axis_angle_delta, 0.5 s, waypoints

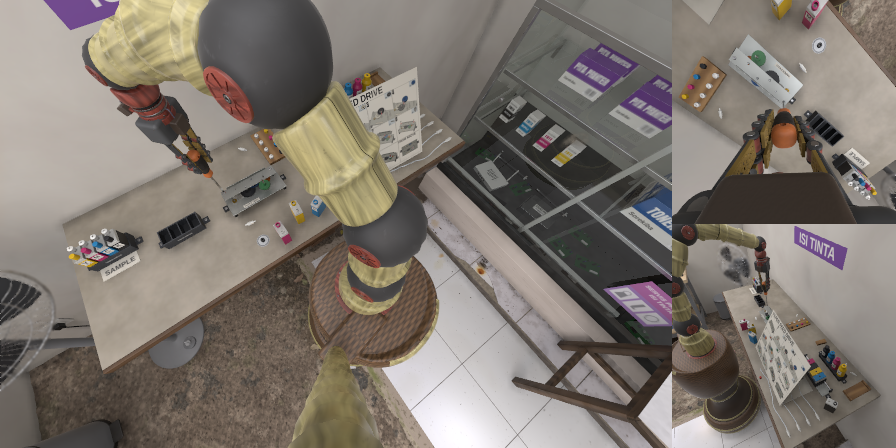R 581 86 1092, 0 0 -100, -52 86 0, 31. Base. Camera 7 132 1653, 28 -28 -92, -73 -69 -1

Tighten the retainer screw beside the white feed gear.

position: 0.0 0.0 0.5; rotation: 0.23 -0.11 -0.97 0.9; gripper: 2.2
base: 0.0 0.0 0.0
